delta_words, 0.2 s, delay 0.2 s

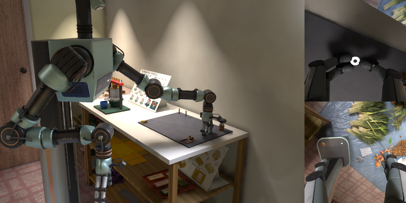R -177 601 865, 0 100 -6, -8 -6 -99, 126, tips 0 -75 146, 12 74 147, -12 74 147. L 322 598 1427, 0 100 0, -56 0 -83, 12, tips 0 16 129, 12 -15 131, -12 -10 131. Base. Camera 1426, 0 27 96, 100 -1 0

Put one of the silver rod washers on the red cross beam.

R right 0 tipaway 0t500500500i500500500m500500500 L up 11 tipaway 0 close 12t500498499i500503499m500500499 B500500500
